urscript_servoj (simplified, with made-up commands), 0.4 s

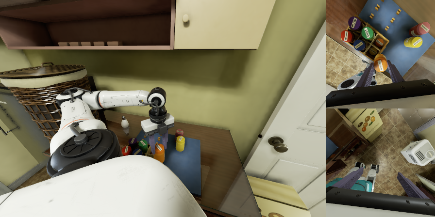R joints 151 52 -111 118 -45 99 -117, 303 -218 393, 0 0 -100, 0 -100 0, 128. L joints 92 109 -87 137 -87 94 -57, 241 416 170, 0 0 -100, 100 8 0, 49. Torso joints 361. Base. Head 65 29. Camera 108 83 582, 37 79 -48, 91 -42 0
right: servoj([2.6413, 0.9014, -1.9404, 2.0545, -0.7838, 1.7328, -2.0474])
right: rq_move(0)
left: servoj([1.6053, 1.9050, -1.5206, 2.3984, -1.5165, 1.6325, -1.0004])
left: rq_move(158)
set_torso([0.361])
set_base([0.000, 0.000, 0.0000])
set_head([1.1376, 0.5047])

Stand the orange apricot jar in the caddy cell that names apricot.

right: servoj([2.6415, 0.9038, -1.9408, 2.0550, -0.7843, 1.7339, -2.0482])
left: servoj([1.5988, 1.9834, -1.5350, 2.2023, -1.5477, 1.6272, -1.2750])
left: rq_move(175)
set_head([1.1350, 0.5047])
